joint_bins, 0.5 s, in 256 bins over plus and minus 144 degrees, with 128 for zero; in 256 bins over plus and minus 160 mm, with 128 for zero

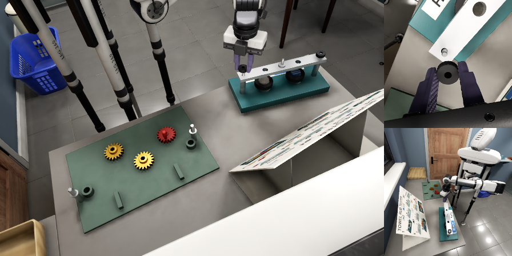R joints -52 110 79 126 68 87 -164, 599 -96 981, 0 0 -100, 100 -2 0, 27. Torso joints 603. Camera 770 -746 1580, -31 51 -80, 91 39 -10

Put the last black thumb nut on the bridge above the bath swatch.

126 127 130 129 130 126 127 1 128
